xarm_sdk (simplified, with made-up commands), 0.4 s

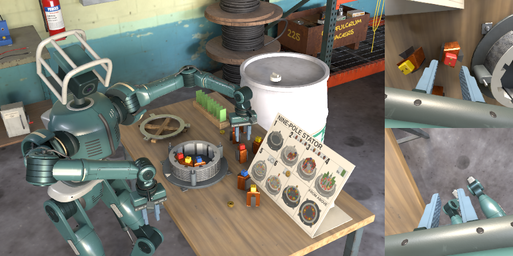R 442 -140 133, 1 0 -100, -52 -86 -1, 30. L 478 461 124, 1 -1 -100, -74 -68 0, 39. Base. Camera 1164 -901 1130, -49 70 -53, 84 55 -5
right.set_servo_cartesian([442.0, -139.8, 132.8, -179.6, -0.1, -31.2])
right.set_gripper_position(229)
left.set_servo_cartesian([477.6, 461.2, 124.3, -180.0, -0.7, -47.4])
left.set_gripper_position(298)
base.move(0.0, 0.0, 0.0)

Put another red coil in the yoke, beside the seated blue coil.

right.set_servo_cartesian([442.0, -139.8, 132.7, -179.7, -0.1, -31.2])
left.set_servo_cartesian([477.0, 459.2, 104.5, -179.9, -0.7, -47.9])
